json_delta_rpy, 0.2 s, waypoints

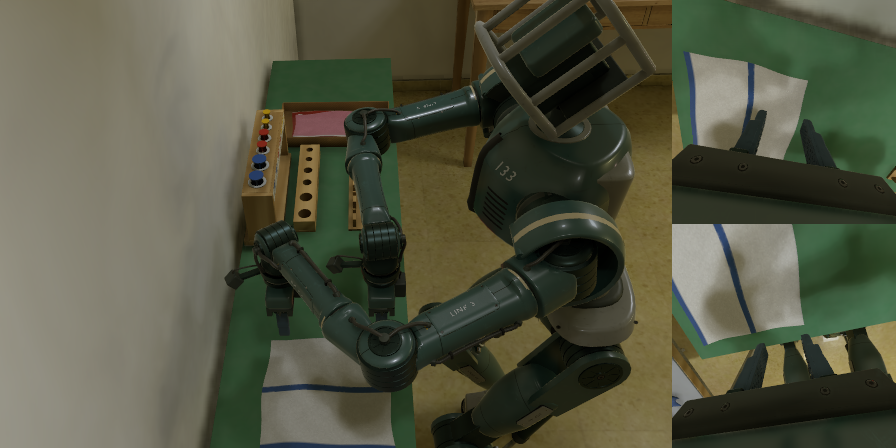R 330 130 129, -1 1 -100, 1 -100 -1, 46. L 514 128 129, 1 1 -100, 0 -100 -1, 47. Base. Camera 352 973 1195, 5 -72 -69, -100 -2 -4

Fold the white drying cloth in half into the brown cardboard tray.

{"right": {"position": {"x": -0.1, "y": -0.1, "z": 0.1}}, "left": {"position": {"x": 0.1, "y": 0.0, "z": -0.1}}, "base": {"forward": 0.0, "left": 20.0, "turn_left": 0.0}}
